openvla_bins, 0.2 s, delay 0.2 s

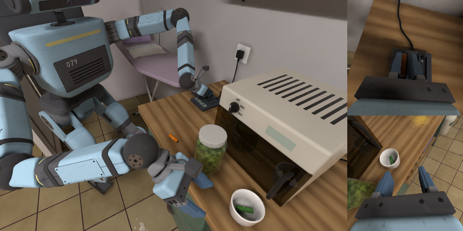R 62 187 377, 76 64 12, -39 59 -70, 59. L 187 -128 892, 72 20 67, 48 56 -68, 19. Camera 525, -1 -77 -64

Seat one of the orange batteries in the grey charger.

128 128 128 128 128 128 161 128 124 125 128 128 128 52
